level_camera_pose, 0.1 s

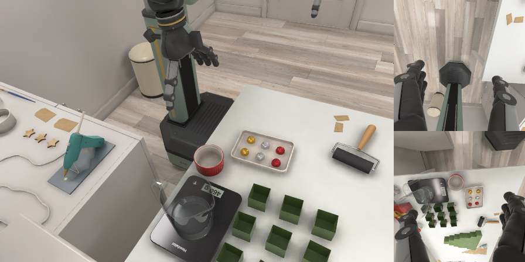R -66 426 558, 12 99 -6, 50 0 87, 126, tips 0 -90 136, 23 87 139, 0 87 139, -23 87 139. L 353 453 954, 0 100 0, -50 0 -87, 126, tips 0 76 145, 23 -74 147, 0 -74 147, -23 -74 147. Camera 720, -9 73 68, 99 12 0
R484607389512599494550500587126t500500500i500500500m500500500r500500500 L588613489500600500450500413126t500500500i500500500m500500500r500500500

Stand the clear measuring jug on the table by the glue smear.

R480611379522597487550500587126t500506504i500496503m500496503r500496503
